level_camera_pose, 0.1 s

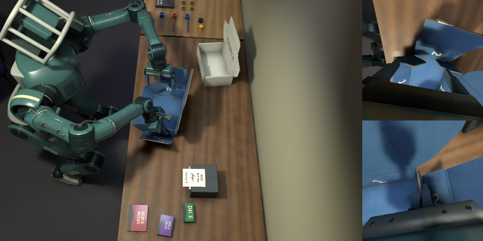R 8 1331 757, 44 90 -7, -16 0 -99, 2. L -22 1286 990, 6 100 -5, 98 -7 -18, 110. Base. Camera 1374, 5 85 52, 100 -6 0
R502833439544590493484500401002 L494821498506600495598493482110 B500500500

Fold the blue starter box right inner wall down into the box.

R502836439542591493484500401000 L497823497503600496598496481110
